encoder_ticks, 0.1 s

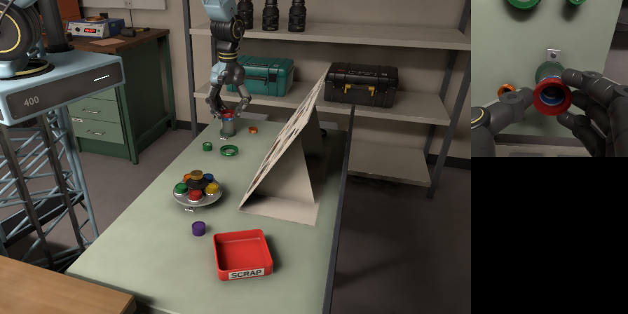R joints -45 42 18 115 -26 27 -111, 363 502 89, -1 0 -100, -97 -23 1, 45, tips 0 -31 175, 30 22 175, 0 37 178, -30 21 175. Torso joints 628. Camera 960 -489 553, -44 76 -49, 87 50 -1
1540,2528,2248,3357,1748,2354,780,45,0,-31,175,30,22,175,0,37,178,-30,21,175,628

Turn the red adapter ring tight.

1482,2517,2177,3358,1849,2341,1002,30,0,-13,169,30,20,174,0,17,174,-30,19,175,629
